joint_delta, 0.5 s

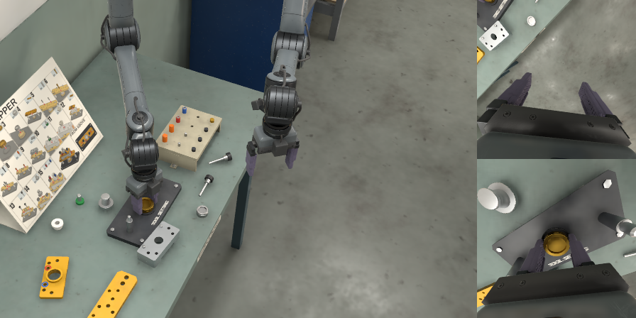R joints -15 -2 2 90 3 -74 -36, 318 -253 31, 0 0 -100, -51 86 0, 47. L joints 20 -8 -27 90 6 -112 22, 489 28 294, 0 0 -100, 0 100 0, 94. Torso joints 711. Base. Camera 1497 -491 1461, -64 28 -72, 31 95 8

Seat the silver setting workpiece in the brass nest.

R498500500507500495500511 B500500500
